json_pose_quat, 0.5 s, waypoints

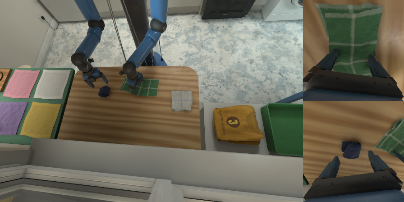R 446 -201 240, 16 6 -99, -35 94 0, 88. L 411 40 152, 0 0 -100, -89 47 0, 94. Base. Camera 812 276 1028, -31 -14 -94, -8 99 -12
{"right": {"position": [0.446, -0.201, 0.240], "rotation": [0.085, -0.175, 0.981, 0.014], "gripper": 0.088}, "left": {"position": [0.411, 0.040, 0.152], "rotation": [0.002, -0.517, 0.856, 0.000], "gripper": 0.094}, "base": [0.000, 0.000, 0.000]}

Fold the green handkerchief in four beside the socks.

{"left": {"position": [0.410, 0.041, 0.163], "rotation": [0.000, -0.488, 0.873, 0.003], "gripper": 0.091}}
